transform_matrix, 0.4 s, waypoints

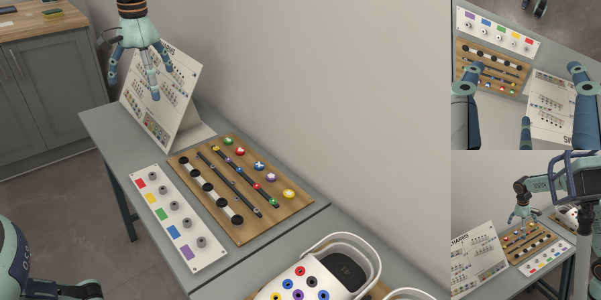R 435 148 292, 0 0 -100, 0 100 0, 142, tips 0 -82 147, 71 41 147, -71 41 147. Base. Camera 305 -569 640, 33 71 -63, 90 -43 -2
matrix: -1.000 0.000 0.000 0.435 0.000 1.000 0.001 0.148 0.000 0.001 -1.000 0.292; gripper: 0.142; thumb: 0.000 -0.082 0.147; index: 0.071 0.041 0.147; middle: -0.071 0.041 0.147
base: 0.000 0.000 0.000

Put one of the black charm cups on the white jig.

matrix: -1.000 0.001 0.001 0.434 0.001 1.000 -0.001 0.150 -0.001 -0.001 -1.000 0.293
base: 0.056 -0.041 -0.001
